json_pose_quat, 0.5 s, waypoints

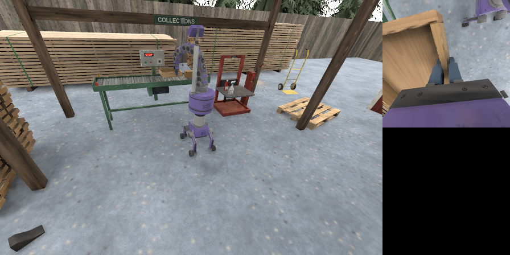R 446 218 569, 6 0 -100, -100 0 -6, 17. Base. Camera -1769 891 1291, 75 -32 -58, -36 -93 6
{"arm": {"position": [0.446, 0.218, 0.569], "rotation": [0.019, -0.706, 0.708, -0.021], "gripper": 0.017}, "base": [0.000, 0.000, 0.000]}

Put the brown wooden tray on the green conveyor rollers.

{"arm": {"position": [0.447, 0.218, 0.571], "rotation": [0.031, -0.705, 0.708, -0.026], "gripper": 0.000}, "base": [0.029, 0.101, 0.002]}
